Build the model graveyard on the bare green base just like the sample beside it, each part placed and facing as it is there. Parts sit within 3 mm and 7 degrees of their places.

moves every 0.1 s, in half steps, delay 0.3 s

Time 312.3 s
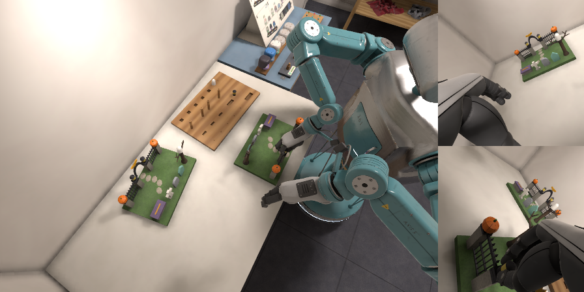C562 R564704351497600500403497478008t515535624i521559625m504558625e572633424 L543653291500600500600500508096t515512623i521394624m504394625e618627244

Rt500498499i500503500m500503500
Rt500497500i500503500m500503500
Rt500492500i500508500m500509500
Rt500487500i500512500m500513500
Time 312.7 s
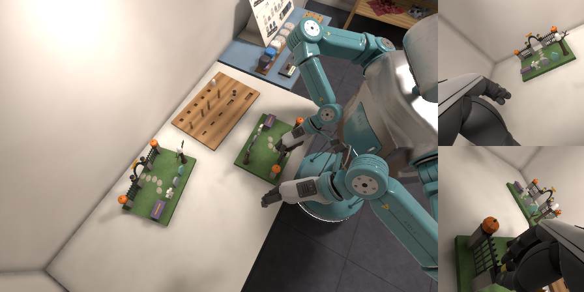C562 R564704351497600500403497478012t515533625i521561625m504560625e572633424 L543654291500600500600500508096t515512623i521394624m504394625e618627244

Rt500487500i500512500m500513500
hold
hold
hold
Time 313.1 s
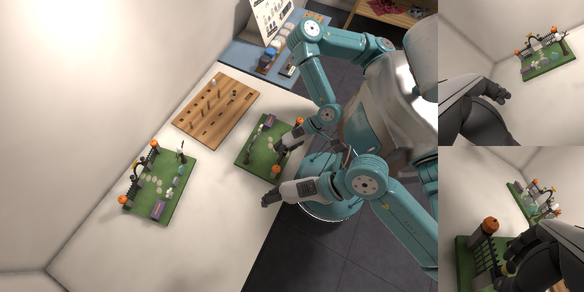C562 R564704351497600500403497478037t515521625i521573626m504573625e572633424 L543654291500600500600500508096t515512623i521394624m504394625e618627244

hold
Rt501500500
hold
R500498500
hold
R500498500
R500496500
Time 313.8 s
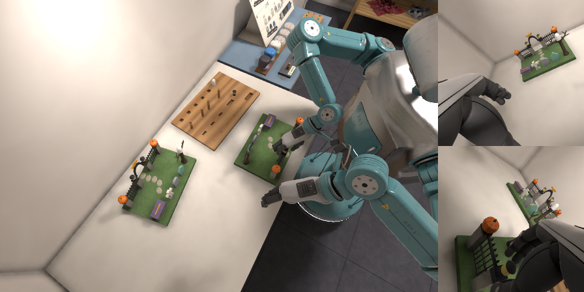C562 R564704351497600500403497478044t515517625i521576626m504576625e572633424 L543654291500600500600500508096t515512623i521394624m504394625e618627244

hold
R500488502
R500472502
R500448500
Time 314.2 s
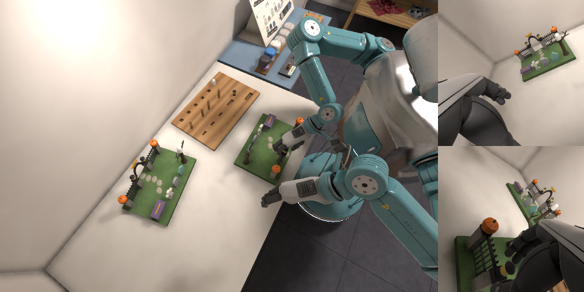C562 R564703351497600500403497478044t515517625i521576626m504576625e572632425 L543654291500600500600500508096t515512623i521394624m504394625e618627244

R500426500
R493420513500502500500e519454526
R484430534500506500500
R471450558500508500500
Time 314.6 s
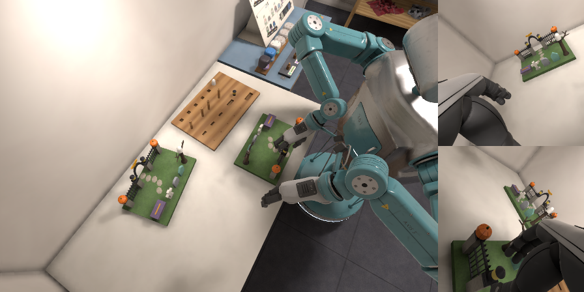C562 R563691352497600499403496478044t515517625i521576626m504576625e574627427 L543654291500600500600500508096t515512623i521394624m504394625e618627244

R459470579500510500500
R453484592500512498500
R451496596500514498500e522512586
R451502596502514500500e526512584
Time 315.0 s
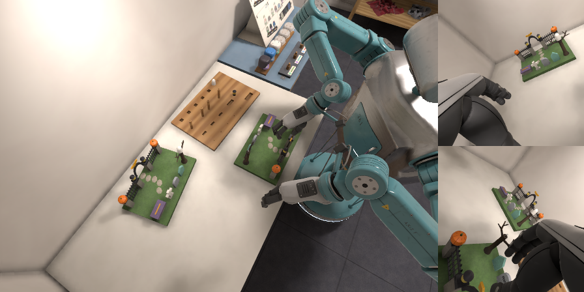C562 R557681365496600499401496484044t515517625i521576626m504576625e578622440 L543654291500600500600500508096t515512623i521394624m504394625e618627244

R451502596502514500500e529514575
R451506596500514498500e531522575
R449508597500514500500e533526571
R449512597500514500500e531528559
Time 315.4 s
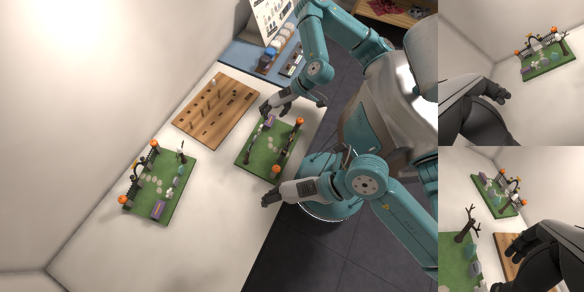C562 R546681385498600500400498494044t515517625i521576626m504576625e583625458 L544653291500600500600500508096t515512623i521394624m504394625e618626244

R451514594502514500500e533524557
R451518594500514500500e530528547
R453522594500516500500e529526543
R453528592500516498500e527526537
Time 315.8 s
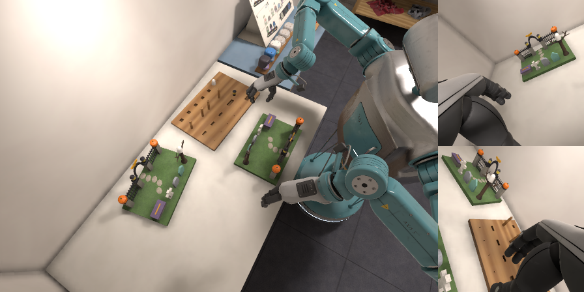C562 R537684403498600500400498503044t515517625i521576626m504576625e590631471 L543654291500600500600500508096t515512623i521394624m504394625e618627244

R454532590500514500500e522526530
R456540586500512500500
R459546577500512500500
R464556569502512500500
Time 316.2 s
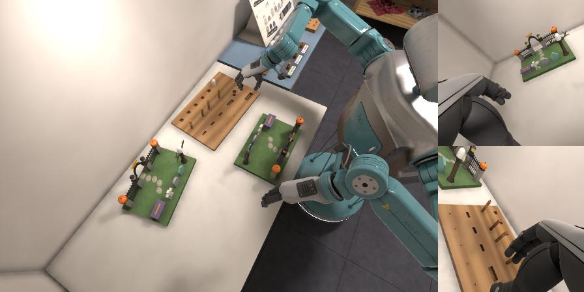C562 R527689423499600499401499514044t515517625i521576626m504576625e596637479 L543654291500600500600500508096t515512623i521394624m504394625e618627244

R469564560502512500500
R476570549500512500500
R482576536500510500500e494524499
R488570522500508500500e491518495
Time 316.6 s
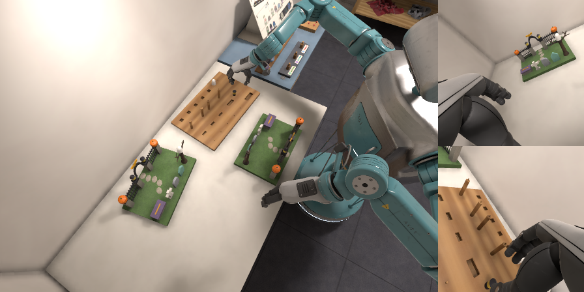C562 R519703439500600500403500523044t515517625i521576626m504576625e597643482 L543653291500600500600500508096t515512623i521394624m504394625e618627244

R493554509500506500500
R498534502
hold
R500504500
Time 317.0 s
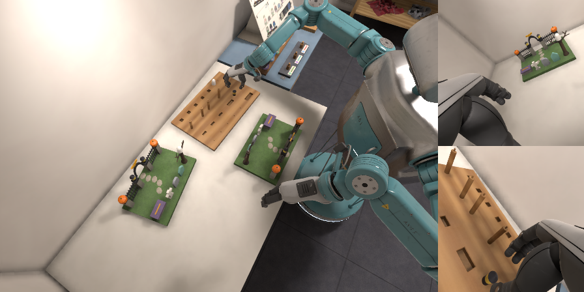C562 R517715443500600500404500528044t515517625i521576626m504576625e595647481 L543653291500600500600500508096t515512623i521394624m504394625e618627244

R500500500
hold
R502510500t500506500i500495500m500495500
R502528500
R502540502500502500500t500505500i500495500m500495500
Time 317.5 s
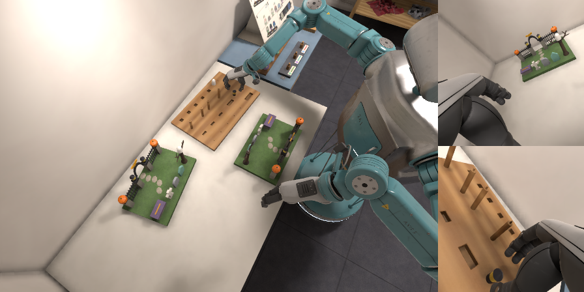C562 R517717443500600500404500528044t515517625i521576626m504576625e595648481 L543654291500600500600500508096t515512623i521394624m504394625e618627244

R500536502t500505500i500494500m500494500
R500522500t500504500i500494500m500495500
Rt500505500i500494500m500494500
R500502500t500505500i500494500m500494500
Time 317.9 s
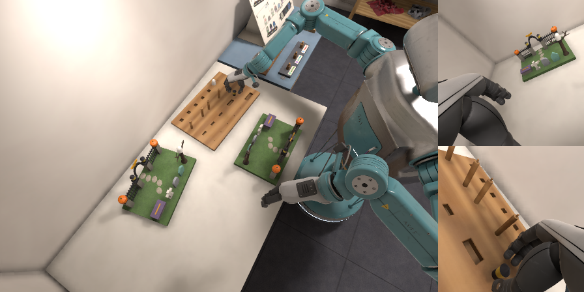C562 R517724444500600500404500529029t515525625i521568626m504568626e594651481 L543654291500600500600500508096t515512623i521394624m504394625e618627244

Rt500505500i500494500m500494500
Rt500505500i500494500m500494500
Rt499505500i500494500m500494500
Rt499505500i500494500m500494500
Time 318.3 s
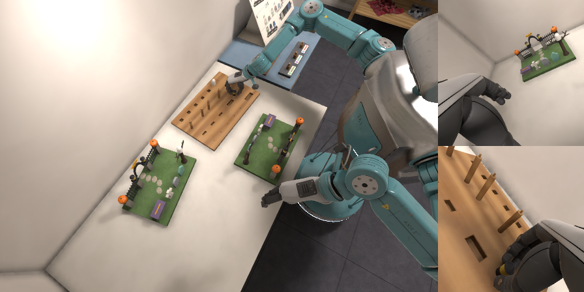C562 R517725444500600500404500529016t516530625i521561626m504561626e594652481 L543653291500600500600500508096t515512623i521394624m504394625e618627244

Rt500500499i500499500m500494500
Rt500503499i500497499m500499499
Rt501508498i499495498m500499499
Rt501511498i499494498
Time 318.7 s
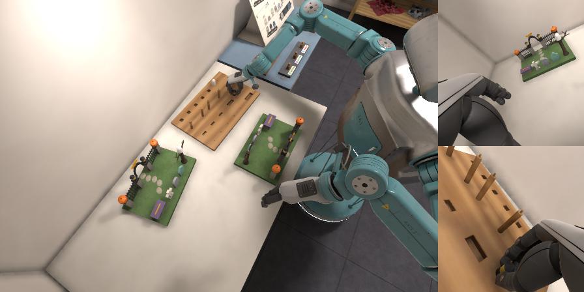C562 R517725444500600500404500529010t515532625i522557626m504556626e594651481 L543653291500600500600500508096t515512623i521394624m504394625e618627244

Rt501509498m501498499
Ri500493498
hold
Rm500497499
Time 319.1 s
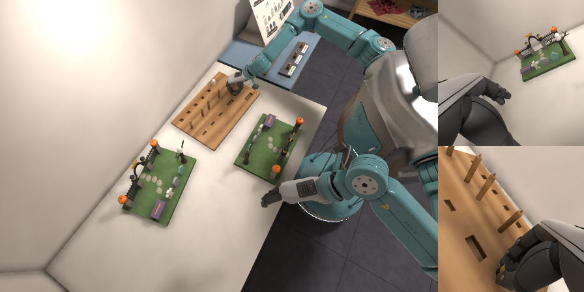C562 R517725444500600500404500529008t515533625i521557626m504556626e594652481 L543654291500600500600500508096t515512623i521394624m504394625e618627244

Rt501509497m500497498
hold
R500490498
R500472498
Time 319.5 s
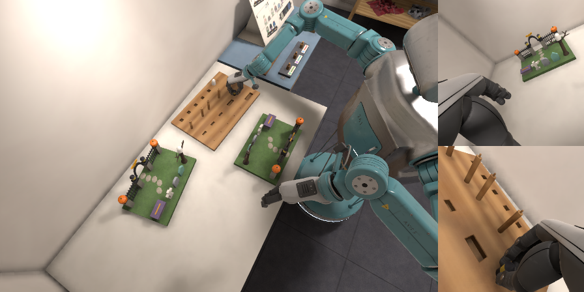C562 R517725444500600500404500529008t515533625i522557626m504556625e594652481 L543654291500600500600500508096t515512623i521394624m504394625e618627244

R505454493t501510498
R512440486e509470505
R521432473
R533434456
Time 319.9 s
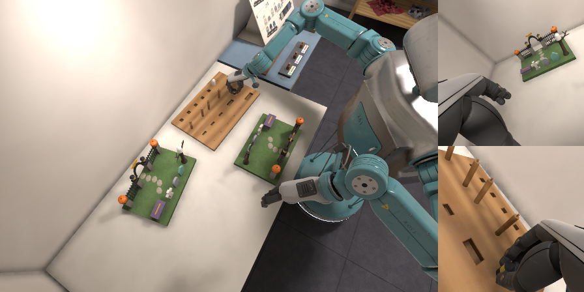C562 R518718442500600500404500529008t515534625i522557626m504556625e595650481 L543654291500600500600500508096t515512623i521394624m504394625e618627244

R543444440t502510497i499492497m500496499
R552450427
R559460420
R564468416e476470471
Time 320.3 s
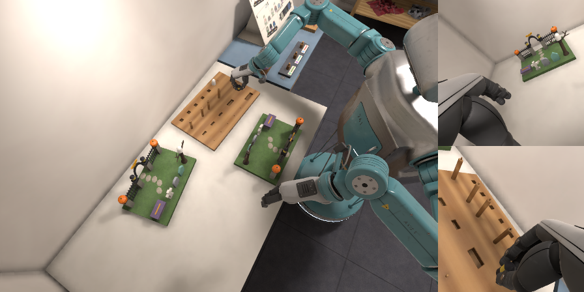C562 R525705433500600500404500529008t515534625i522557626m504556626e596644481 L543654291500600500600500508096t515512623i521394624m504394625e618627244

R566474414
R566480412
R566486412
R566490410e456476433
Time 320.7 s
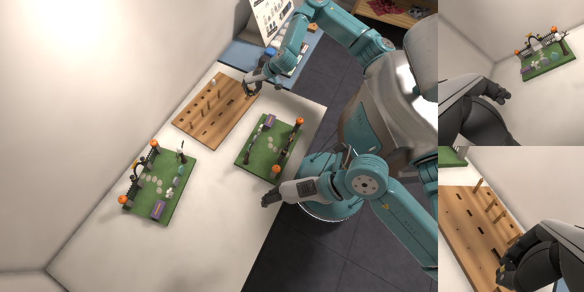C562 R539698415499600500404499529008t515533625i522556626m504556626e591638476 L543654291500600500600500508096t515512623i521394624m504394625e618627244

R568492409e455476423
R568492409500500500500e457474412
R566494412
R568496409
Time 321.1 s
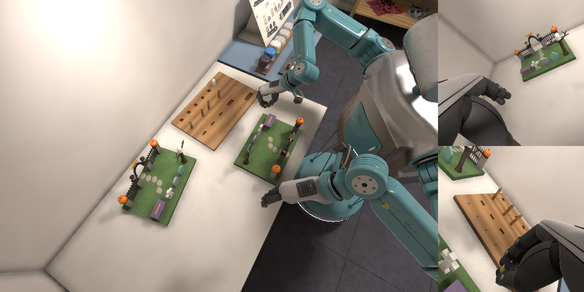C562 R553696396499600500404499529008t515533625i522556626m504556626e582634462 L543654291500600500600500508096t515512623i521394624m504394625e618627244

R568504411
R561506416e481486389
R550512432e494476402
R535520456e500480432
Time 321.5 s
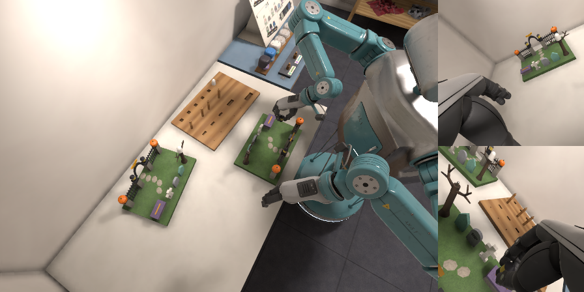C562 R567696377499600500404499529008t515533625i522556626m504556626e575631441 L543654291500600500600500508096t515512623i521394624m504394625e618627244

R517518476e500496464
R505510491
hold
hold
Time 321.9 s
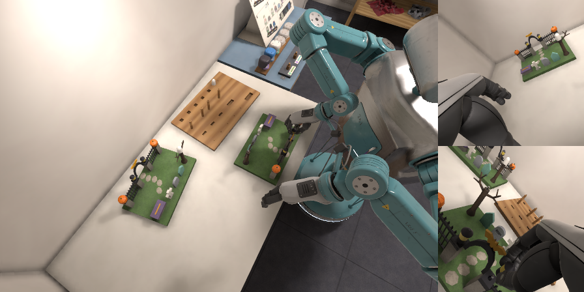C562 R573699368499600500404499530008t515533625i522556626m504556626e574628426 L543653291500600500600500508096t515512623i521394624m504394625e618627244

hold
R500502502
R500504502498500504500
R500506502497500506500
R500508500
R500510500
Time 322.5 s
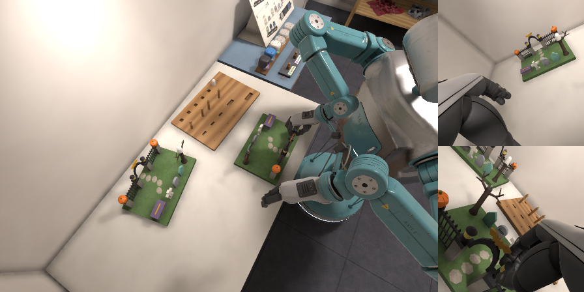C562 R573699369498600499404499529008t515533625i522556626m504556626e574628425 L543654291500600500600500508096t515512623i521394624m504394625e618627244

R500512500
R500510500
R500510500
R500510500
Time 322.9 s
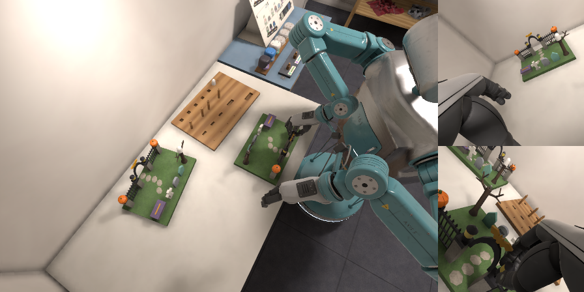C562 R573701369497600498404497529008t515533625i522556626m504556626e573629425 L543654291500600500600500508096t515512623i521394624m504394625e618627244

R500512500
R500508500
hold
R500502500
